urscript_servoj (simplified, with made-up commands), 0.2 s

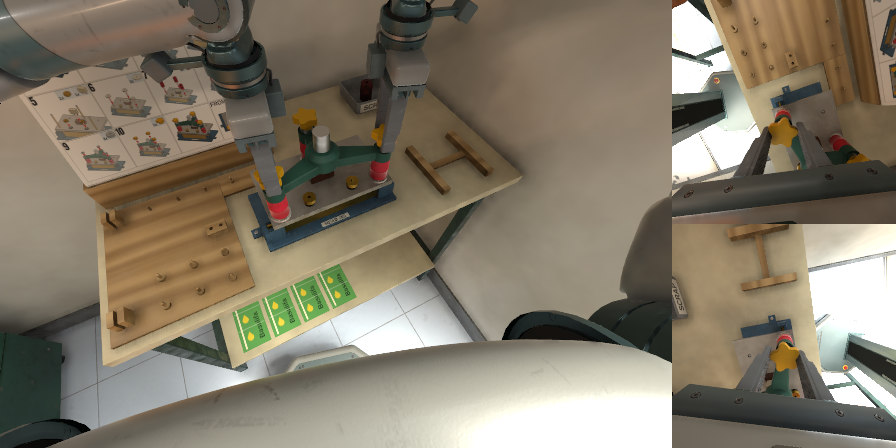R joints 114 41 -106 118 106 -82 168, 518 -189 187, 0 0 -100, -100 8 0, 47. L joints 93 21 -78 120 99 -100 -166, 459 32 186, 0 0 -100, 100 7 0, 47. Torso joints 688. Base. Camera 123 -15 548, 51 -10 -85, -20 -98 0
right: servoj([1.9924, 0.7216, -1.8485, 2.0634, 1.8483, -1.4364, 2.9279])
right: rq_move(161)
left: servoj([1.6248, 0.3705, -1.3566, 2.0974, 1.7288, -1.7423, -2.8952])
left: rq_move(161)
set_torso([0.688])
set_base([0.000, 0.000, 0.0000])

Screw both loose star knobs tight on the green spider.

right: servoj([1.9916, 0.7230, -1.8476, 2.0621, 1.8491, -1.4374, 2.9167])
right: rq_move(129)
left: servoj([1.6253, 0.3717, -1.3561, 2.0988, 1.7309, -1.7429, -2.8946])
left: rq_move(129)
set_base([0.000, 0.000, 0.0002])
